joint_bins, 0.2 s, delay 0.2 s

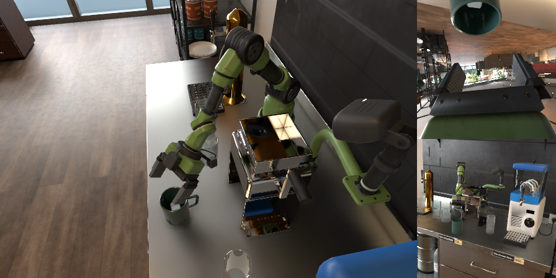R joints -28 38 114 -2 -19 9, 368 205 173, 61 37 -71, -52 85 0, 94. Camera 315 574 721, -10 -68 -73, -98 18 -2

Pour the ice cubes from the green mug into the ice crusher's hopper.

129 135 129 130 119 129 255
